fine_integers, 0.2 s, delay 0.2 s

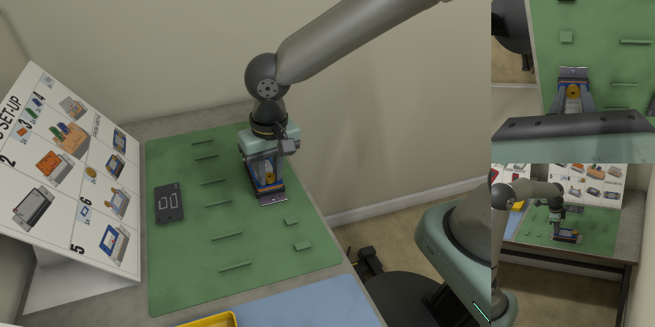R 457 -196 50, 0 0 -100, 99 11 0, 24. Camera 596 238 498, -15 -73 -67, -97 26 -6
45725,-19592,5031,-20887,-23438,20,2433

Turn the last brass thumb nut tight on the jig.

45722,-19593,5131,-29321,-11199,-2,1385
